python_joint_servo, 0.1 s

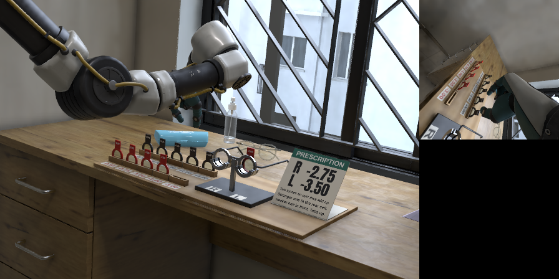R joints 37 20 63 -122 82 76, 597 -196 155, 43 1 -90, 4 100 3, 18, tips 15 24 125, 15 70 126, 7 43 74, -10 41 65, -21 40 59. Torso joints 373. Camera -420 -990 431, 79 57 -24, 60 -80 8
arm.servo_j([0.652, 0.342, 1.100, -2.137, 1.434, 1.325])
arm.gripper.move(0.018)
arm.move_thumb(0.015, 0.024, 0.125)
arm.move_index(0.015, 0.070, 0.126)
arm.move_middle(0.007, 0.043, 0.074)
arm.move_ring(-0.010, 0.041, 0.065)
arm.move_little(-0.021, 0.040, 0.059)
torso.move(0.373)

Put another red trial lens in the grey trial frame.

arm.servo_j([0.622, 0.228, 1.199, -2.245, 1.432, 1.414])
arm.move_ring(-0.010, 0.040, 0.066)
arm.move_little(-0.022, 0.039, 0.059)
